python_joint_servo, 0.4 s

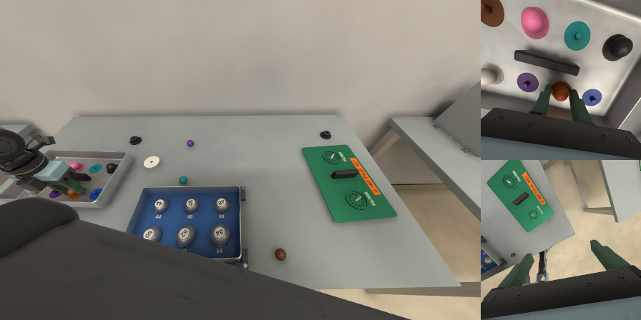R joints 14 121 35 104 -56 99 -150, 410 -402 1150, 0 0 -100, 0 -100 0, 110. L joints 88 107 -80 113 91 -69 20, 297 576 846, 0 0 -100, 24 -97 0, 35. Torso joints 390. Base. Camera 194 19 1287, 61 15 -78, 25 -97 0
right.servo_j([0.246, 2.106, 0.615, 1.809, -0.984, 1.729, -2.623])
right.gripper.move(0.110)
left.servo_j([1.538, 1.876, -1.393, 1.977, 1.583, -1.212, 0.352])
left.gripper.move(0.035)
torso.move(0.390)
base.move(0.000, 0.000, 0.000)

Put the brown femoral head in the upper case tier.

right.servo_j([0.246, 2.105, 0.614, 1.809, -0.984, 1.729, -2.624])
left.servo_j([1.553, 1.898, -1.326, 2.003, 1.614, -1.286, 0.357])
